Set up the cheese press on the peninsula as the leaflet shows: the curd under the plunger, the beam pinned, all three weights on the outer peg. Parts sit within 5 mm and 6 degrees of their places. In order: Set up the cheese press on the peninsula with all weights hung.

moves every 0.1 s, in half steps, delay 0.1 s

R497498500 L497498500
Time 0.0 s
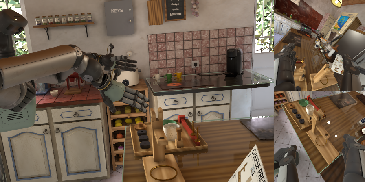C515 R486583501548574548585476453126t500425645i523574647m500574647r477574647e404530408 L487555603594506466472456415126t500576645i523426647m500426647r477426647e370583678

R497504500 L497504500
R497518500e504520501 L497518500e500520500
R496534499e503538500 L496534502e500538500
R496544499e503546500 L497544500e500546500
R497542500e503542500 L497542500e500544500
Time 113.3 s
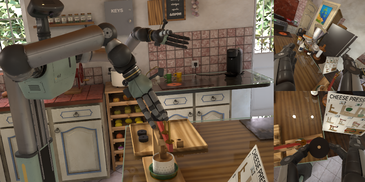C515 R515581469549587494494496400045t500467644i523589640m500530646r477587641e407526462 L548528592569506428437456436126t500576645i523426647m500426647r477426647e472560706

R532506498
R513508500
R497510500
R493510502
R493518502
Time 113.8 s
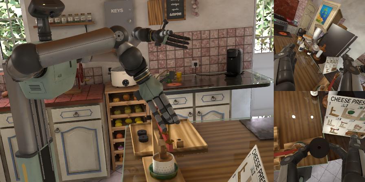C515 R520584468549587493494495400045t500467644i523589640m500530646r477587641e412527464 L548528592569506428437456436126t500576645i523426647m500426647r477426647e471560706

R497528503
R499538504
R497544503
R496546502
R495544503
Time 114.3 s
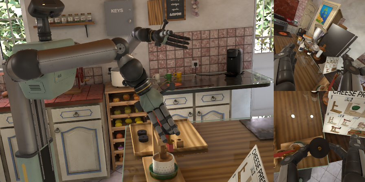C515 R520596469549587493494495400045t500467644i523589640m500530646r477587641e411532463 L549528592569506428437456436126t500576645i523426647m500426647r477426647e471560706

R495534503
R496528505t500519495m500472491
R497514503t500507499m500490498
Rt500499500m500500501
Rm500500499
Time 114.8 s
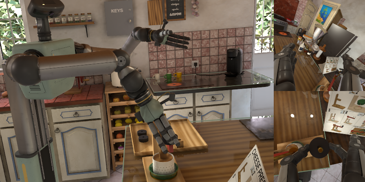C515 R520602469549587493494495400048t500467644i523589640m500532646r477587641e411535462 L549528592569506428437456436126t500576645i523426647m500426647r477426647e471560706

Rt500499500m500500499
Rt500499500
Rt500497500m500501500
Rt500492500i500505497m500506500r500505497
Rt500490500i500509493m500510500r500508494
Rt500493501i500509493m500508501
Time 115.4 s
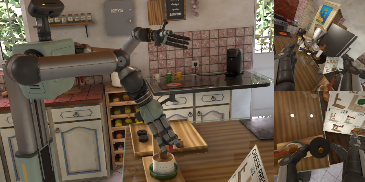C515 R520603469549587493494495400057t500462644i523590639m500536646r477589640e411535462 L549528592569506428437456436126t500576645i523426647m500426647r477426647e471560706

Ri500506495m500504501r500508494
Rt500499500i500505496r500509493
hold
hold
R476490501i500504497r500502498
